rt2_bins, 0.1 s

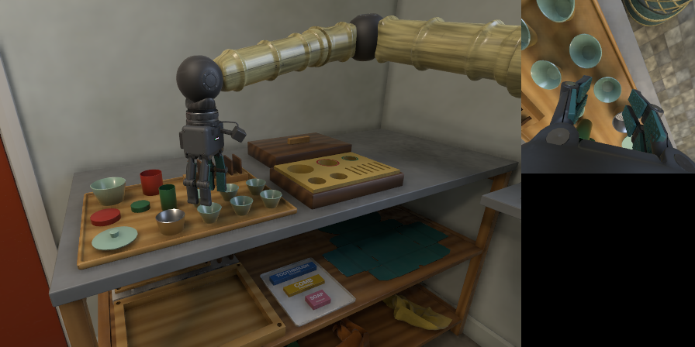R 728 -141 81, 0 0 -100, -10 100 0, 64. Camera 380 364 349, 38 -86 -36, -92 -40 -1

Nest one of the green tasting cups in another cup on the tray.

0 128 129 124 128 128 128 110
